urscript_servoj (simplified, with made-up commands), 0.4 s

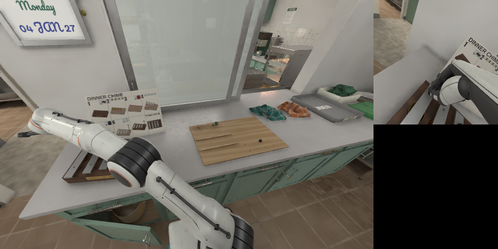R joints -53 46 50 -49 69 39, 614 597 1029, 1 4 -100, 99 10 1, 0, tips 23 61 176, 34 73 179, 10 70 177, -14 57 89, -30 57 80. Torso joints 486. Base. Camera 23 139 1563, 75 -17 -63, -21 -98 0
servoj([-0.9171, 0.8046, 0.8743, -0.8484, 1.1961, 0.6770])
rq_move(255)
set_thumb([0.023, 0.061, 0.176])
set_index([0.034, 0.073, 0.179])
set_middle([0.010, 0.070, 0.177])
set_ring([-0.014, 0.057, 0.089])
set_little([-0.030, 0.057, 0.080])
set_torso([0.486])
set_base([0.000, 0.000, 0.0000])

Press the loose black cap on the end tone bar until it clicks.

servoj([-0.9186, 0.8190, 0.8958, -0.8450, 1.1739, 0.6996])
set_thumb([0.026, 0.091, 0.161])
set_index([0.029, 0.056, 0.171])
set_middle([0.008, 0.058, 0.169])
set_ring([-0.014, 0.058, 0.083])
set_little([-0.030, 0.058, 0.075])
set_torso([0.485])
